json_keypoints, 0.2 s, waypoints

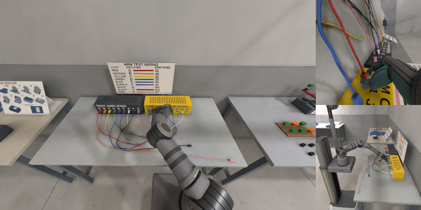R 639 220 57, 60 2 -80, -2 100 1, 2, tips 15 29 104, 13 49 105, 6 38 53. Base. Camera 21 162 761, 71 2 -70, 3 -100 0
{"arm": {"points": [566.5, 217.9, 153.2, 639.0, 209.1, 57.3, 638.5, 231.1, 57.4], "thumb": [14.7, 28.7, 103.8], "index": [13.5, 48.9, 105.0], "middle": [5.7, 37.8, 52.9]}, "base": [0.0, 0.0, 0.000]}

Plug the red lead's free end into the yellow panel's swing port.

{"arm": {"points": [582.4, 217.1, 154.1, 654.6, 209.3, 58.0, 654.1, 229.3, 58.1], "thumb": [16.5, 52.6, 92.9], "index": [17.9, 25.1, 93.1], "middle": [5.6, 37.8, 52.9]}, "base": [0.1, 0.0, 0.000]}
